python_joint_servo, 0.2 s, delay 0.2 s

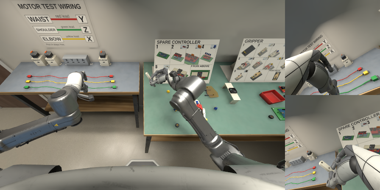R joints 12 20 -31 133 15 -70 86, 545 -41 1070, 16 82 -56, 97 -24 -8, 0, tips 18 40 122, 19 62 123, 7 48 68, -11 46 61. L joints 12 62 -47 134 -20 -74 86, 545 309 1042, 49 9 -87, -85 -16 -50, 12, tips 16 -31 122, 18 -72 123, 6 -47 80, -11 -44 71. Torso joints 844. Base. Head 0 55. Camera 126 1 1531, 57 0 -82, 0 -100 0
right.servo_j([0.209, 0.356, -0.538, 2.329, 0.259, -1.218, 1.497])
right.gripper.move(0.000)
right.move_thumb(0.018, 0.040, 0.122)
right.move_index(0.019, 0.062, 0.123)
right.move_middle(0.007, 0.048, 0.068)
right.move_ring(-0.011, 0.046, 0.061)
left.servo_j([0.204, 1.079, -0.823, 2.345, -0.345, -1.291, 1.496])
left.gripper.move(0.012)
left.move_thumb(0.016, -0.031, 0.122)
left.move_index(0.018, -0.072, 0.123)
left.move_middle(0.006, -0.047, 0.080)
left.move_ring(-0.011, -0.044, 0.071)
torso.move(0.844)
base.move(0.000, 0.000, 0.000)
head.move(0.001, 0.959)

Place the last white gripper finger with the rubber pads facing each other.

right.servo_j([0.468, 0.427, -0.717, 2.323, 0.086, -1.890, 1.500])
right.move_thumb(0.018, 0.045, 0.120)
right.move_index(0.020, 0.057, 0.121)
right.move_ring(-0.011, 0.045, 0.061)
left.servo_j([0.204, 1.080, -0.822, 2.349, -0.342, -1.294, 1.495])
left.move_thumb(0.017, -0.031, 0.122)
left.move_index(0.018, -0.071, 0.123)
torso.move(0.843)
head.move(0.003, 0.959)
